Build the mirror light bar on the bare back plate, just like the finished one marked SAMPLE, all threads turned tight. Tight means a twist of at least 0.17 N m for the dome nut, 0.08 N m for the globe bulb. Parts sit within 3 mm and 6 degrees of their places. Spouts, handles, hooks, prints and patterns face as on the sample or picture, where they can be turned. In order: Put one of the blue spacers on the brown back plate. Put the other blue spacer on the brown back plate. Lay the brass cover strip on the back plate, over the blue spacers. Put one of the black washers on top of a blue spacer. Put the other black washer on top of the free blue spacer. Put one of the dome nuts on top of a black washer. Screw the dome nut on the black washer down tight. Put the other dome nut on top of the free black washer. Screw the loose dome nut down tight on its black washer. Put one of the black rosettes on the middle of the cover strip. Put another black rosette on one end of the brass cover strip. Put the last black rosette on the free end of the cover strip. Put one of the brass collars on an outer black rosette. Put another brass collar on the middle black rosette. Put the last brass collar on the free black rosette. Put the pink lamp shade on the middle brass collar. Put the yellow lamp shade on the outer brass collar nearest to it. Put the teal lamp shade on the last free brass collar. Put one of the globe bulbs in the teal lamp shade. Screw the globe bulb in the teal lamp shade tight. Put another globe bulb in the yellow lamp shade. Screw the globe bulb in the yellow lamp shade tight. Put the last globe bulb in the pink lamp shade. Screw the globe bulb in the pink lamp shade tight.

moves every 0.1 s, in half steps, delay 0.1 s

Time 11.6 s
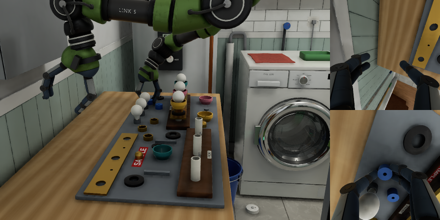C520 R482612597500600500592500540024t500478645i512518646m488519646e561511564 L436564445453588506587548488066t500542646i512459647m488459647e533507432

R504460498
R504434498t500510497
R504410494m500492497
R503394480
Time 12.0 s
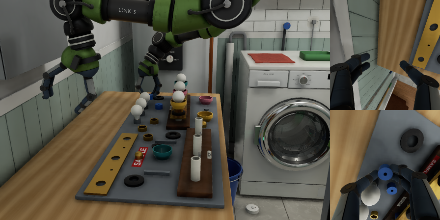C520 R482604597500600500592500540023t500479645i512519647m488519647e566515561 L436564445453588506587548488066t500542646i512459647m488459647e533507432

R505392458500496500500
R509410428498494500500
R511434400498490500500
R512464383500490500500
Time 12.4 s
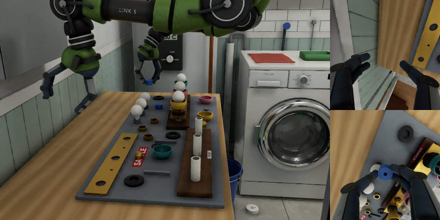C520 R483586589499600500591500542023t500479645i512519647m488519646e574521555 L436564445453588506587548488066t500542646i512459647m488459647e533507432

R512484375500488500500
R515496373500488498500
R517498373498488500500
R519498373498488500500
